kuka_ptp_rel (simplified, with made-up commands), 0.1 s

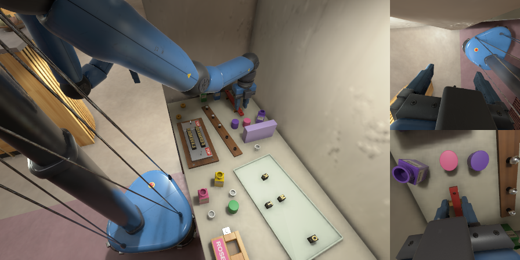R joints -11 36 46 0 -82 121, 622 -110 52, 0 0 -100, -94 35 0, 32. L joints 27 -15 130 0 -113 -62, 300 329 142, 1 1 -100, -56 -83 -1, 94. Torso joints 845. Base. Camera 91 -536 629, 34 57 -75, 82 -57 -6

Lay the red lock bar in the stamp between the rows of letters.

R: PTP_REL {A1 0.01, A2 0.14, A3 -0.34, A4 0.00, A5 0.19, A6 -0.01}
